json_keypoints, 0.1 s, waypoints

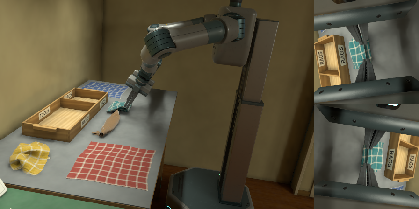R 555 127 51, 42 17 -89, 91 -1 42, 4. L 555 209 50, 41 -17 -90, -91 0 -42, 3. Base. Camera 253 1677 604, 9 -94 -34, -99 -13 10
{"right": {"points": [504.6, 106.0, 157.6, 543.9, 126.6, 45.4, 566.0, 126.4, 55.8]}, "left": {"points": [505.3, 229.3, 157.0, 544.3, 208.8, 44.9, 564.7, 208.7, 54.3]}, "base": [0.0, 0.0, 0.000]}

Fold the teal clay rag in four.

{"right": {"points": [469.7, 106.1, 137.2, 518.8, 126.3, 28.8, 541.7, 126.2, 42.4]}, "left": {"points": [469.5, 229.3, 136.3, 521.7, 208.5, 29.8, 539.1, 208.4, 40.3]}, "base": [0.0, 0.7, 0.000]}
